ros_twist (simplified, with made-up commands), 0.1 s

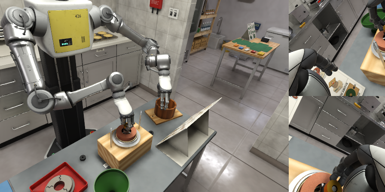R 598 -2 215, 0 1 -100, 97 -26 0, 26, tips 15 30 134, 26 72 136, 7 72 135, -11 47 60. L 618 239 264, 0 0 -100, -82 57 0, 104, tips 9 10 133, 26 -113 135, 7 -113 135, -11 -43 72. Base. Camera 1096 -489 865, -53 64 -56, 72 68 10

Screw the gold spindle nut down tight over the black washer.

right_twist: {linear: {x: 0.000, y: 0.000, z: 0.000}, angular: {x: 0.00, y: 0.00, z: 0.17}}
right_gripper: {position: 0.027}
right_thumb: {thumb_x: 0.000, thumb_y: 0.000, thumb_z: 0.000}
right_index: {index_x: 0.000, index_y: 0.000, index_z: 0.000}
right_middle: {middle_x: 0.000, middle_y: 0.000, middle_z: 0.000}
right_ring: {ring_x: 0.000, ring_y: 0.000, ring_z: 0.000}
left_twist: {linear: {x: 0.000, y: 0.000, z: 0.000}, angular: {x: 0.00, y: 0.00, z: 0.00}}
left_gripper: {position: 0.104}
left_thumb: {thumb_x: 0.000, thumb_y: 0.000, thumb_z: 0.000}
left_index: {index_x: 0.000, index_y: 0.000, index_z: 0.000}
left_middle: {middle_x: 0.000, middle_y: 0.000, middle_z: 0.000}
left_ring: {ring_x: 0.000, ring_y: 0.000, ring_z: 0.000}
cmd_vel: {linear: {x: 0.000, y: 0.000}, angular: {z: 0.00}}
